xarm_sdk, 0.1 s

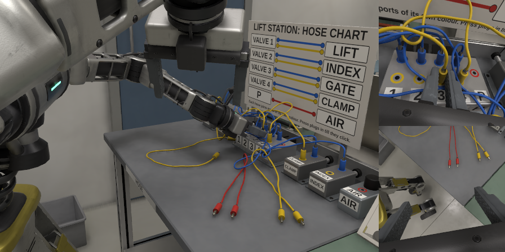R 358 -206 318, 10 51 -85, 96 -28 -5, 100. L 622 263 70, 88 16 -44, 17 -98 0, 12. Base. Camera 287 -673 431, 12 94 -33, 99 -12 0
right.set_servo_cartesian([357.9, -205.8, 317.5, -176.4, -31.3, 72.0])
right.set_gripper_position(773)
left.set_servo_cartesian([622.2, 263.4, 70.0, -179.8, -63.8, 9.9])
left.set_gripper_position(91)
base.move(0.0, 0.0, 0.0)

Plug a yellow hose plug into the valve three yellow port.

right.set_servo_cartesian([357.9, -205.8, 317.5, -176.4, -31.3, 71.9])
left.set_servo_cartesian([623.2, 263.2, 69.0, -179.8, -63.8, 9.9])
left.set_gripper_position(207)
base.move(-0.1, 0.0, 0.0)
